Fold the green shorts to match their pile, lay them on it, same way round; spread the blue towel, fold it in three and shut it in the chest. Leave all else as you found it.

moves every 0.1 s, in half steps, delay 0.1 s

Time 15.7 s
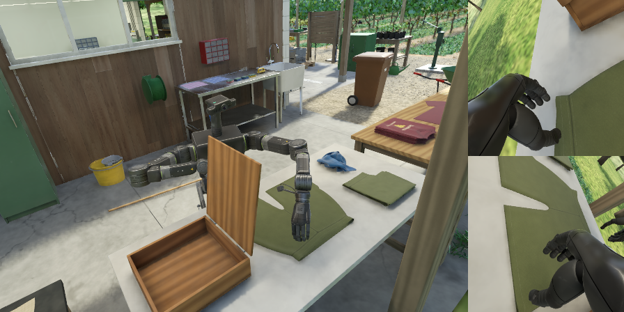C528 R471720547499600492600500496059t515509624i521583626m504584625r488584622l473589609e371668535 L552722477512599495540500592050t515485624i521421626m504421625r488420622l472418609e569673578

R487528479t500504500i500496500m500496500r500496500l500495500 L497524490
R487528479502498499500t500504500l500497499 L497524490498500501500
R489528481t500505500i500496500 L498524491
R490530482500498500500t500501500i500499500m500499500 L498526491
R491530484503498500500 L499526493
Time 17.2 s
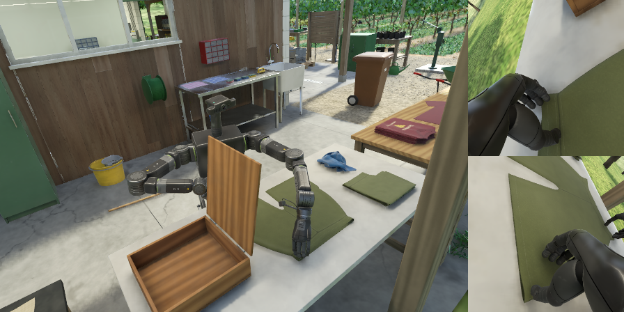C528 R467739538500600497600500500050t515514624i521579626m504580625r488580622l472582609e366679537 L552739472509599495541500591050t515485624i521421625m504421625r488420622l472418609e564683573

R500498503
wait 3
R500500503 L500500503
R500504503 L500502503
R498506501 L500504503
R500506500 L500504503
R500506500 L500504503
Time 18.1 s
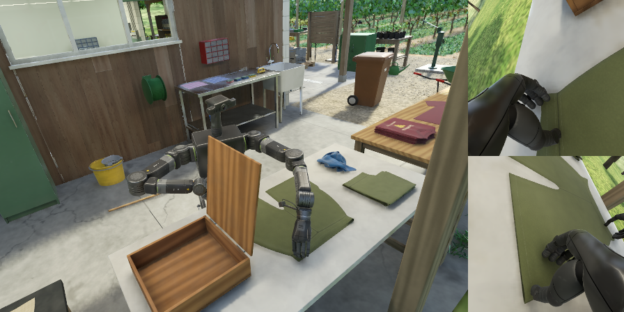C528 R467740538500600496600499500050t515514624i521579626m504580625r488580622l472582609e365680537 L552740473509599495541500591050t515485624i521421625m504421625r488420622l472418609e564684573

R500506503 L500506503
R500506503 L501506502
R500506503 L501504502
R500506500 L501504502
R500508500 L500506503
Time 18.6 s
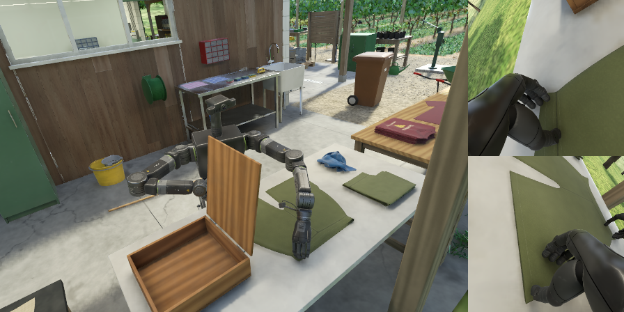C528 R467741538501600496600499500050t515514624i521579626m504580625r488580622l472582609e366681537 L552741473509599495541501591050t515485624i521421625m504421625r488420622l472418609e563685573

hold
R498506501t500501500i500501500
R498504501 L501506502t499501500
Li500499500
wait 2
R501504502t500505500i500495500m500495500r500495500l500493500 L501506504t500495500i500505500m500505500r500505500l500504500
R504504502 L502506506
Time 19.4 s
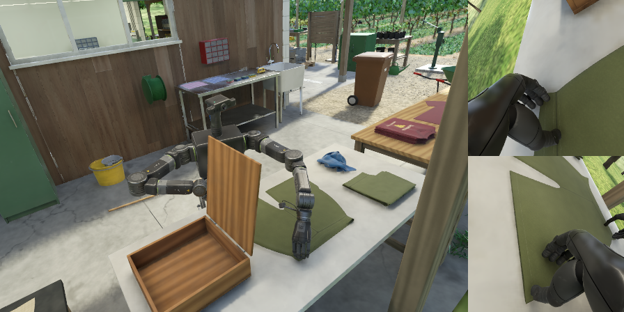C528 R467741538501600496600499500049t515514624i521578625m504579625r488579622l472580609e366681536 L552741472509599495541501591049t515485624i521422625m504422625r488421622l472419609e563685573

R506504500i500495500m500495500r500495500l500493500 L505506509t500495500m500505500r500505500l500504500
R507504502t500505500i500495500m500495500r500495500l500494500 L506506510t500496500i500505500m500505500r500505500l500504500
R507504502i500495500m500495500r500495500l500494500 L505506512t500496500m500505500r500505500l500504500
R507504502t500504500i500494500m500495500r500495500l500495500 L505506512t500496500i500504500m500505500r500505500l500504500
R506504500t501505500i500494500m500495500r500495500l500495500 L505506512t500496500i500505500m500505500r500505500l500504500
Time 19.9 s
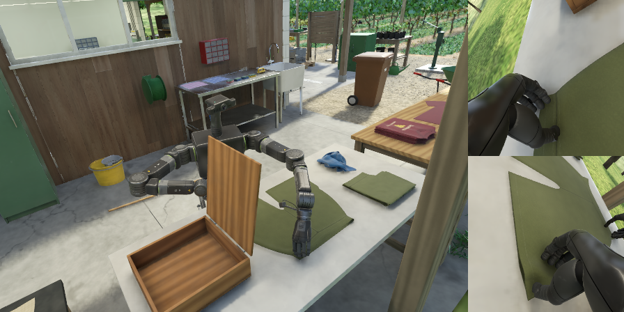C528 R469741538501600496600499500037t514519624i521572626m504571625r488570622l472570609e368681536 L552741474509599495541501591037t515479624i521426625m504430625r488430622l472426609e565685574

R506504500i500494500m500495500r500495500l500495500 L506506510t500496500m500505500r500505500l500505500
R506504500t501505500i500494500m500495500r500495500l500495500 L506506510t500496500i500505500m500505500r500505500l500505500
R507504502t500505500i500493500m500495500r500495500l500495500 L505506512t500496500i500505500m500505500r500505500l500505500
R507506502t500505500i500493500m500495500r500495500l500495500 L505506512t500496500m500505500r500505500l500506500
R507504502t500505500i500493499m500494500r500495500l500496500 L505506512t500495500i501505500m500505500r500505500l500506500
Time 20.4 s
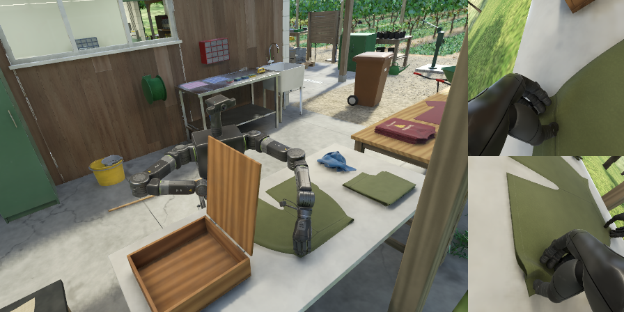C528 R471741538501600496600499500024t515524624i521564626m504563626r488562622l472562609e369681535 L553741475509599495541501591025t515474624i520431625m504437625r488438622l472434609e567684576

R504504502t500506500i500492499m500494500r500495500l501496500 L506506510t500495500i501505500m500505500r500505500l500506500
R504506502t500506500i500493500m500494500r500495500l501496500 L505508512t500495500i500505500m500505500r500505500l500506500
R504504502t500506500i500494500m500494500r500494500l500496500 L505508512t499495500i500505500m500505500r500505500l500506500
R506504500t501506500i500493500m500494500r500494500l500496500 L505506512t499495500i500506500m500505500r500505500l501506500
R504506502t501506500i501492499m500494499r500494500l500496500 Lt500495500i500506500m500506500r500506500l501506500
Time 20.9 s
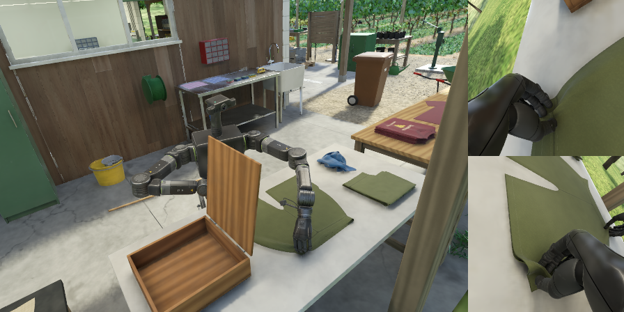C528 R472741538501600496600499500008t515532625i521556626m504555626r488554622l472555609e371681534 L554741477509599494541501591012t515467625i521437626m504445626r488445622l472444610e569684577

Rt500506500i501491498m500493499r500494500l500496500 L504508507t500494500i500506500m500506500r500506500l500506500
R500504503t500507500m500494499r500495500l500495500 Lt500493499i500507499m500506499r500506499l500506500
Rt500504499m500497499 Lt500492499i500507499m500506499
R498506501t502515495i498491497m501495497r500498499 Lt500497499i500507499
Rt503526490i497485494m501491496 L504506505t500490497i500505498m500504498r500501500
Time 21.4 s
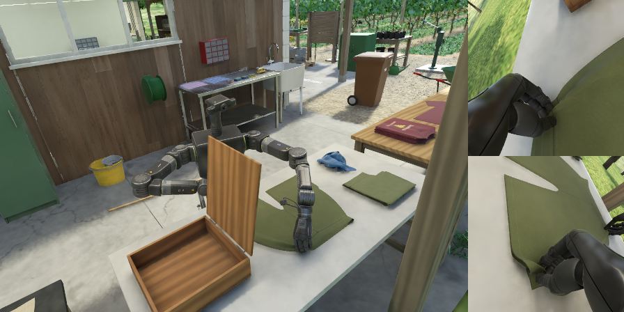C528 R473741538501600496600499500001t514534625i522551626m504551626r487548622l472549609e371681534 L554741477509599495541501591004t515465626i521443626m504450627r487452621l472451610e569684577

R498504501t504534485i497481492m501489495 Lt502478492i499511496m501507496
Lt503468487i499515494m501509495
Lt504467485i499514494m501511494
Ri498482492
R498504501501500502500m501489494 L500506503
hold
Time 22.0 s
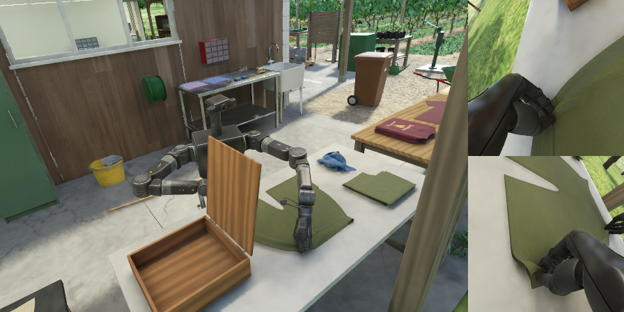C528 R473741538501600496600499500000t514535625i521550625m504550626r487548622l472549609e371681534 L554741477509599495541501591000t516461625i521447625m505449626r487453621l472452610e569684578

hold
hold
R498494504500498503500 L501498504500500500500
R501482504500498506500 L501490504498502501500
R504470505501496507500 L501482504497502503500t503469485
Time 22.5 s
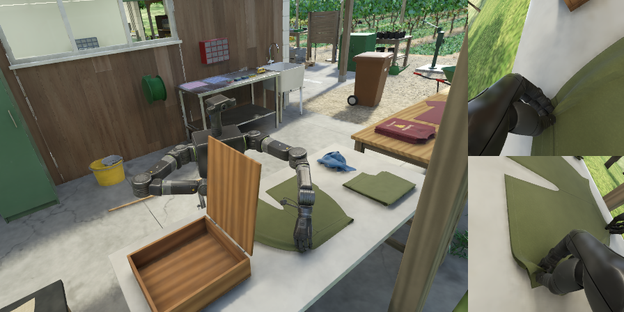C528 R473740538499600496600501501000t515535625i521550625m507550626r487548622l472549609e372680533 L554740478509599495541501591000t516461625i521447625m505449626r487453622l472452610e570684578

R505462506501496507500 L501476504494504502500
R507458508501494507500 L502474506493504504500
R508454509499492508500 L502474506493504504500
R511452509499490511500 L504476505493504504500
R515452511500490513500 L504478505493506504500
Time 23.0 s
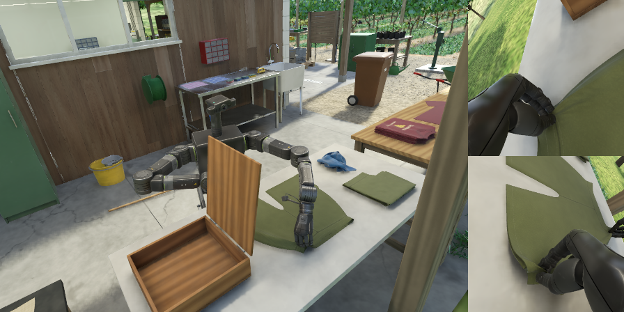C528 R474731539492600496600508506000t515535625i521550625m507550626r487548622l472549609e377674531 L555735478506599490544506589000t516461625i521447625m505449626r487453621l472452610e573683581

R518450511500488513500 L505478506490506503500
R520450514502486514500 L504480507490506503500
R521448519500486516500e552460490 L502480506490506503500
R523450520500486516500e556460492 L505478506493508504500
R524452519500486516500e553460494 L504480507493508504500
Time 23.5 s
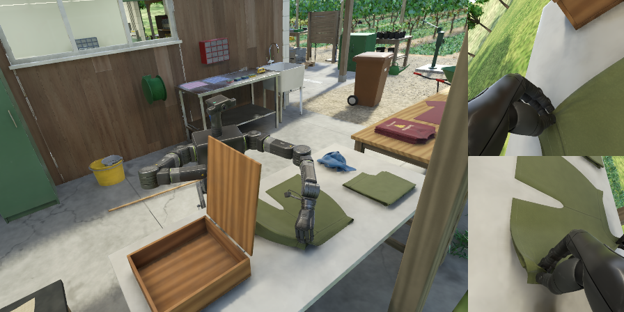C528 R479720543481598495597519516000t515535625i521550625m507550626r487548622l472549609e388665529 L556731479503598482548514586000t516461625i521447625m505449627r487453621l472452610e576684584

R524454519500486513500 L504480507490508503500
R524454519499486514500 L504482507490506503500
R523460520498486513500 L505484506490506503500
R524460519496486514500 L505486506493506504500
R524464519496486514500 L505488506493506504500
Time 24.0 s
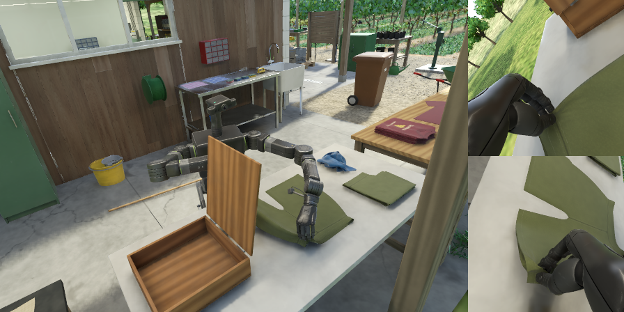C528 R484710546471595492592530527000t515535625i521550625m507550626r487548622l472549609e400658529 L557727480499597475553522582000t516461625i521446625m505449627r487453621l472452610e579685588

R521466519495488512500 L502488506493506504500
R521470519496488511500 L502490506491506502500
R518472518497488508500 L502492506491506502500
R518474518498490510500 L502494506494504502500
R516478515497492508500 L504496505494504502500
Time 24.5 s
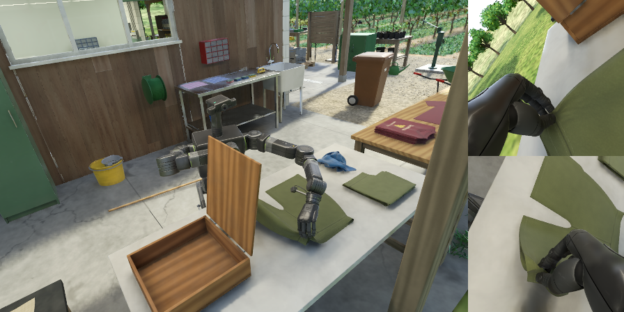C528 R490703550464592486585539534000t515535625i521550625m507550626r487548622l472549609e412652530 L558726481495595470556528578000t516461625i521446625m505449627r487453621l472452610e580687590

R513482512497492508500 L501496504
R508488509 L501498504496502501500
hold
hold
hold
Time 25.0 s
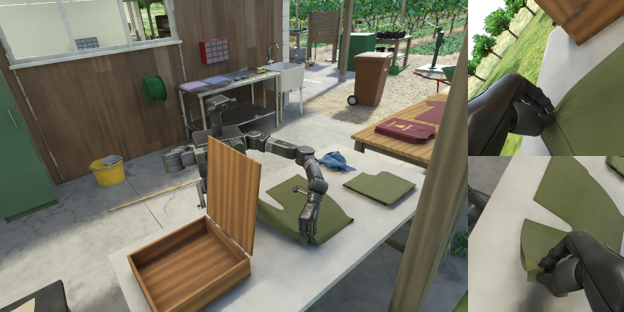C528 R492701552461590483583543537000t515535625i521550625m507550626r487548622l472549609e416650531 L559726481494594467556530577000t516461625i521446625m505449627r487453621l472452610e581689591

hold
hold
hold
L496496501
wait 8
B498506500
B494516500
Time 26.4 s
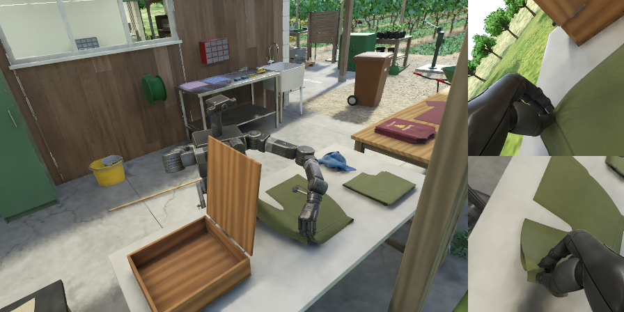C528 R492701552461590483583543537000t515535625i521550625m507550626r487548622l472549609e417650532 L559726481494594467556530577000t516461625i521446625m505449627r487453621l472452610e581689591

B490529500
B486541501
B483550501
B480557501
B479560501
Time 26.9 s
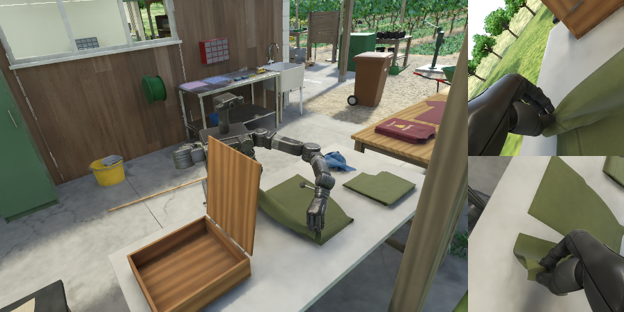C528 R508700563461591483583543537000t515535625i521550625m507550626r487548622l472549609e435650545 L575725493494594467556530577000t516461625i521446625m505449627r487453621l472452610e600689605

B479560501
B481556501
B483551501
B486542500
B489532500
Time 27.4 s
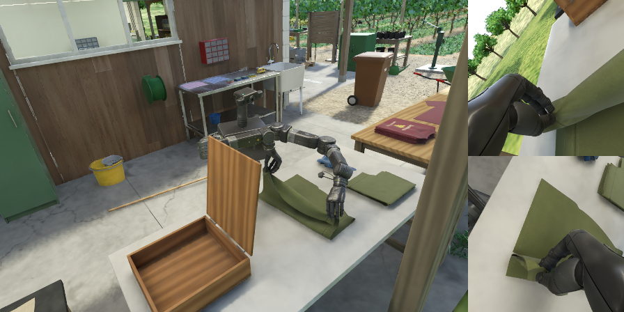C528 R533701581461590483582543537000t515535625i521550625m507550626r487548622l472549609e459650561 L601726511494594467556531577000t516461625i521446625m505449627r487453621l472452610e623689622

B493520500
hold
hold
hold
hold
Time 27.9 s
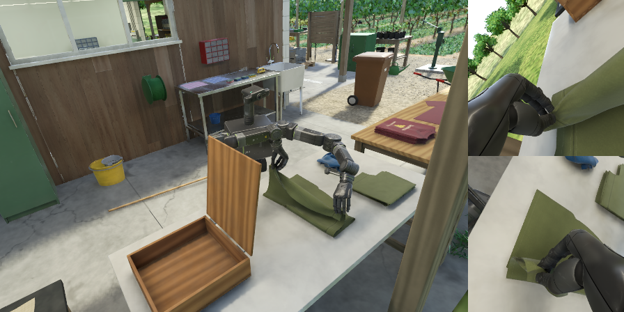C528 R538701585461591483583542537000t515535625i521550625m507550626r487548622l472549609e463651564 L606726515494594467556530577000t516461625i521446625m505449627r487453621l472452610e628688625

hold
hold
hold
hold
hold
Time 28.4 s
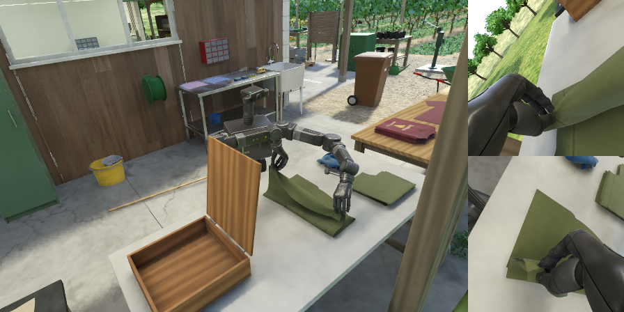C528 R539701585461590483583543537000t515535625i521550625m507550626r487548622l472549609e463650565 L606726515494594467556530577000t516461625i521446625m505449627r487453621l472452610e628689625

hold
hold
hold
hold
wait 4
L494498500 B500501500
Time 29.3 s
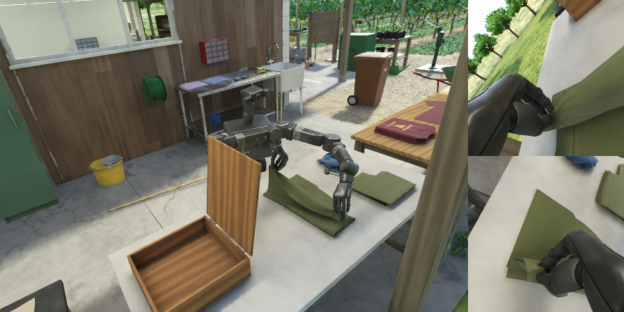C528 R539701585461590483583543537000t515535625i521550625m507550626r487548622l472549609e463650565 L606726515494594467556530577000t516461625i521446625m505449627r487453621l472452610e628689625

L490498498 B499503500
L488498495 B498506500
L485496492 B497508500
L481494490 B497510500
L477496488 B497512500
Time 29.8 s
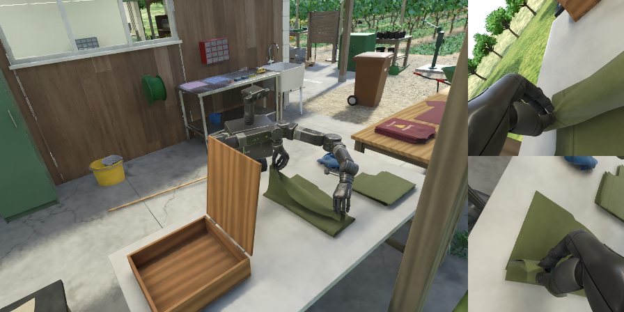C528 R542701587461590483583543537000t515535625i521550625m507550626r487548622l472549609e466650566 L606726515494594467556530577000t516461624i521446625m505449627r487453621l472452610e629689625

L474498485 B496513500
L473498484 B496514500
L469496482 B495515500
L466494482 B495516500
L469498482 B495516500
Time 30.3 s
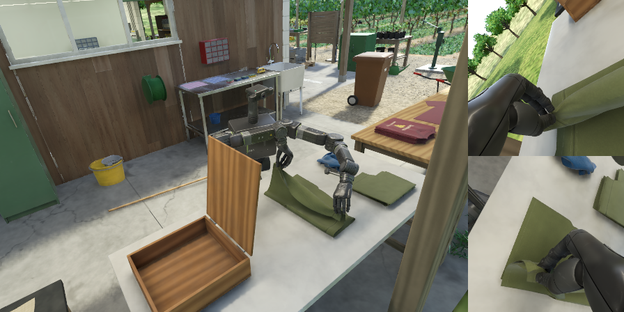C528 R548701591461590483583543537000t515535625i521550625m507550626r487548622l472549609e473650571 L606726515494594468556530577000t516461625i521446625m505449627r487453621l472452610e632688625

L470496484 B496516500
L472498482 B496515500
L470498484 B495514500
L473498484 B496513500
L474496488 B496512500
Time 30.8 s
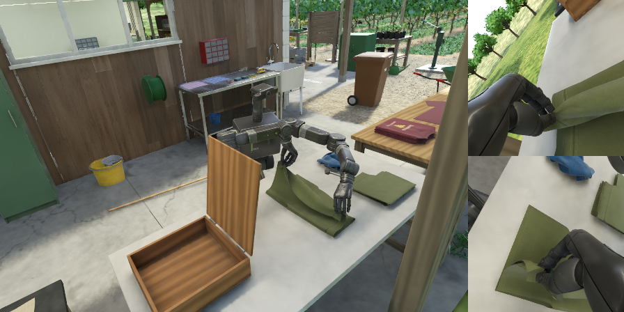C528 R555701596461590483583543537000t515535625i521550625m507550626r487548622l472549609e479650575 L607726515494594467556530577000t516461625i521446625m505449627r487453621l472452610e635688625

L480496489 B497510500
L482498492 B497508500
L486496493e489492491 B498506500
L489496496 B499504500
hold
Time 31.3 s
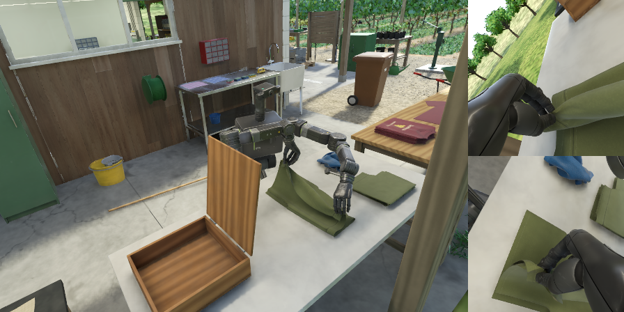C528 R558700598461590483583543537000t515535625i521550625m507550626r487548622l472549609e482650577 L607726515494594467556530577000t516461624i521446625m505449627r487453621l472452610e636687625

hold
hold
hold
hold
hold
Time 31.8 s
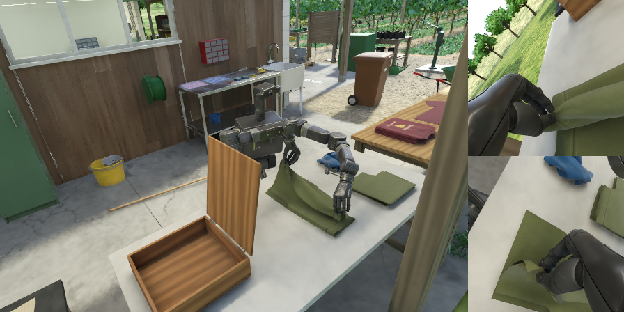C528 R558701598461590483583543537000t515535625i521550625m507550626r487548622l472549609e483650577 L607726515494594467556530577000t516461625i521446625m505449627r487453621l472452610e636687625

hold
R502504506500498500500 L497498503
R509510511498496501500 L500500503498500501500
R514516517498494504500 L502502506
R517518520498492504500 L504502507496500501500
R518522521498492504500 L504502507496502501500
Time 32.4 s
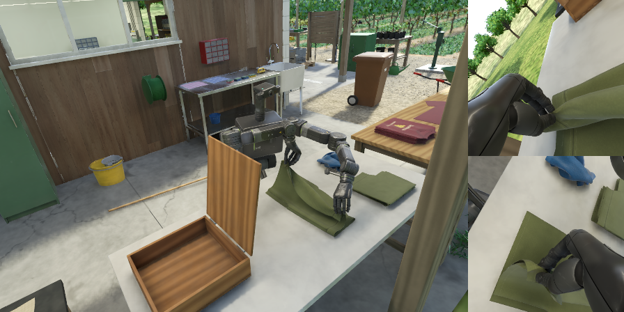C528 R560703600460590481581544539000t515535625i521550625m507550626r487548622l472549609e487651578 L607726516493594467556531577000t516461624i521446625m505449627r487453621l472452610e637688626

R521524521497492503500 L502504506496502501500
R521526521497492503500 L502504506497502503500
R521526521497490503500 L502506506497500503500
R521528521498490504500 L502506506496500501500
R521530521498490504500 L502506506496500501500
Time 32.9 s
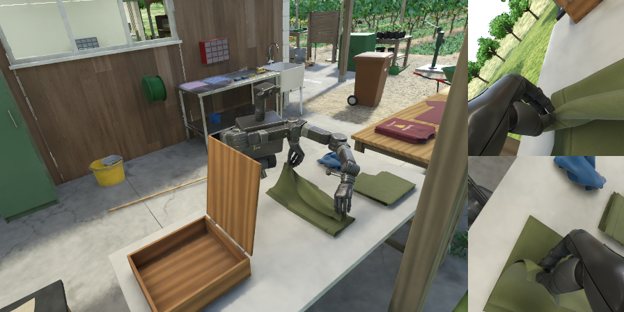C528 R565709604459588476577547544000t515535625i521550625m507550626r487547622l472549609e495653579 L608728517491593464556534575000t516461624i521446625m505449627r487453621l472452610e638690628

R521534521498490504500 L502506506496502501500
R520534520497488503500e533510508 L504508505497502503500
R518534518497490503500 L501508504497500503500
R517534517497492503500 L501508504497500503500
R516538518497494503500e535534504 L500508506496500501500
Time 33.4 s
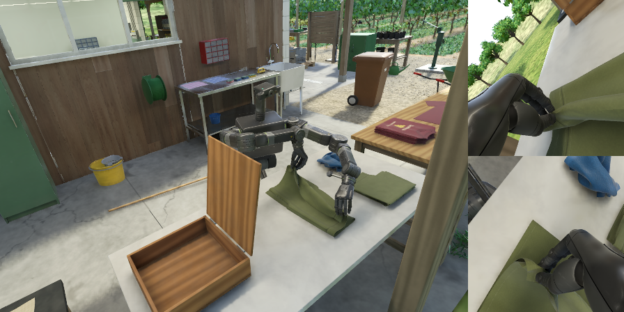C528 R571717608458586471571551549000t515535625i521550625m507550626r487547622l472549609e504656581 L609730517489592462556537574000t516460624i521446625m505449627r487453621l472452610e639693629

R517536517498494501500e531548500 L501508504
R516536515498494501500e530546501 L501508504497500503500
R515536514498494501500e528546502 L500508503
R512536514498494501500e525548502 L500510503497500503500
R512534514498494501500e524544503 L500508503
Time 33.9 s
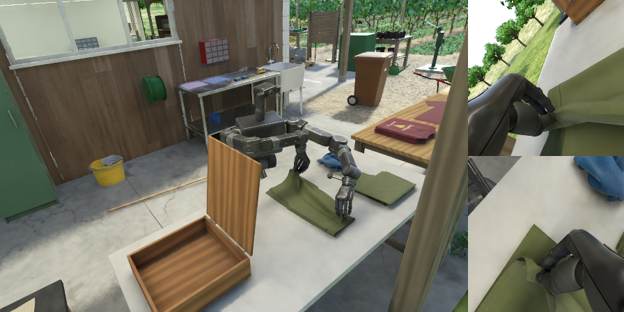C528 R575726611458585468568553551000t515535625i521550625m507550626r487547622l472549609e510667581 L610733518488591460555540573000t516460624i521446625m505449627r487453621l472452610e640696630

R509532511498494501500e521532506 L500508503497500500500
R509530508498494501500e518532506 L500506503
R508526509498496501500e518538506 L498506504498502501500
R507522508498496501500e514538504 L497506503
R502512506 L498502501498500501500
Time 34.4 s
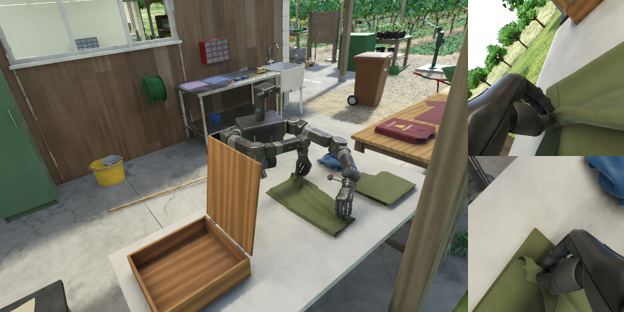C528 R578734613458584465565554554000t515535625i521550625m507550626r487547622l472549609e514675582 L610735518487590458556542572000t516460624i521446625m505449627r487453621l472452610e640698631

hold
R496500501
hold
hold
R498498501
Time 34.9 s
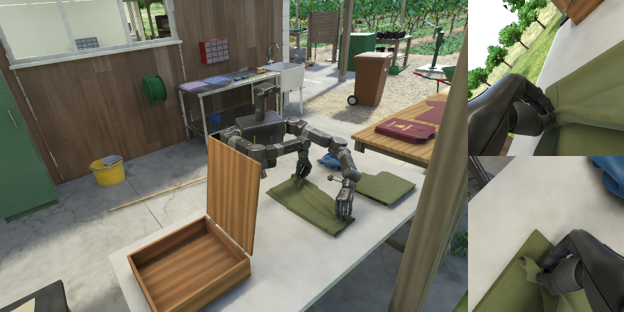C528 R578735614458584465564555554000t515535625i521550625m507550626r487547622l472549609e515676582 L610736518487590458555542572000t516460624i521446625m505449627r487453621l472452610e640698631

Rm498490494 Lm500511494l500499500
Rt503524490i499492496m497496496r500505501l499505501 Lt502480491i499507496m500504496r500495501l499495500
Rt501504497i500506500m498509499r500514501l499512501 Lt500500498i500494500m500491499r500487501l498484501
Rt500490499i500516500m499515500r500523502l500521501 Lt499515500i500486500m501483499r500483501l500480500
Rt500486500i500517499m500512499r500515499l501516500 Lt499518501i500486501r500483500l501484500
Rt500486501i500515499m499512500r500509499l501508499 Lt499517501m500489500r500490499l501493499
